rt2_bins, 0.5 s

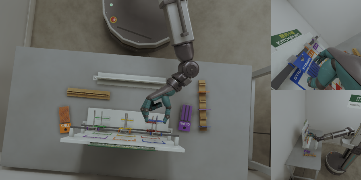R 759 279 1057, 96 26 -10, 26 -97 2, 51, tips 15 13 122, 24 79 123, 7 79 123, -8 29 64, -17 31 56. Base. Camera 777 204 2066, -9 -3 -99, -34 94 0

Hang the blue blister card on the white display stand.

0 133 129 125 128 128 128 104 128 116 130 129 136 129 128 136 130 128 128 129 128 128 128 128 128 128
